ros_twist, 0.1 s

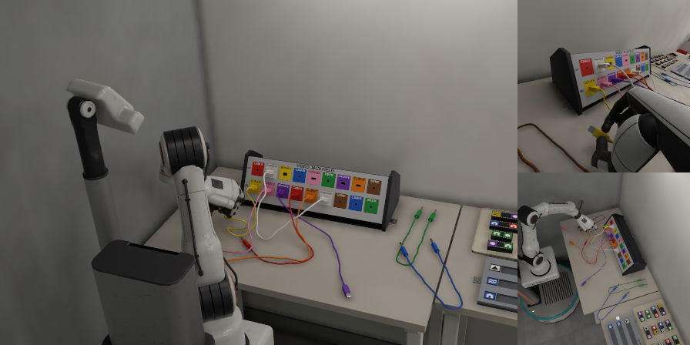R 583 216 41, 32 17 -93, 48 -88 0, 2, tips 26 50 155, 26 81 157, 9 65 88, -15 61 79, -32 60 71. Base. Camera -968 -630 1178, 79 36 -50, 38 -92 -7

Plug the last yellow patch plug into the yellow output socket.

twist: {linear: {x: 0.000, y: 0.000, z: 0.000}, angular: {x: 0.00, y: 0.00, z: 0.00}}
gripper: {position: 0.000}
thumb: {thumb_x: 0.000, thumb_y: 0.000, thumb_z: 0.000}
index: {index_x: 0.000, index_y: 0.000, index_z: 0.000}
middle: {middle_x: 0.000, middle_y: 0.000, middle_z: 0.000}
ring: {ring_x: 0.000, ring_y: 0.000, ring_z: 0.000}
little: {little_x: 0.004, little_y: 0.000, little_z: 0.012}
cmd_vel: {linear: {x: 0.000, y: 0.000}, angular: {z: 0.00}}
